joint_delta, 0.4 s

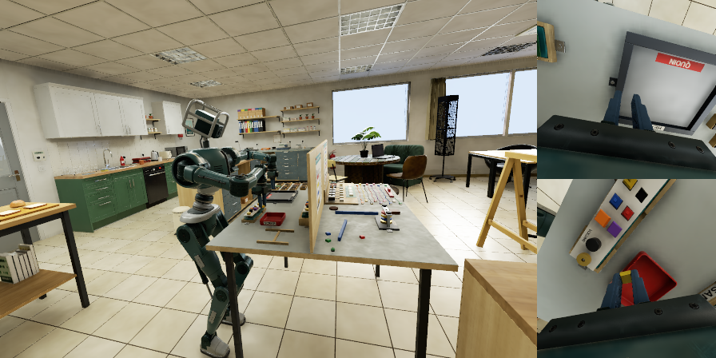R joints 77 11 -85 108 -101 96 130, 341 28 89, 0 0 -100, 56 83 -1, 18. L joints 71 95 -75 130 -92 86 37, 301 380 113, 0 0 -100, -2 100 0, 19. Torso joints 413. Base. Camera 815 -1220 492, -32 93 -19, 95 31 -7

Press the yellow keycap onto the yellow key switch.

R503395478488497496415482 B500500500
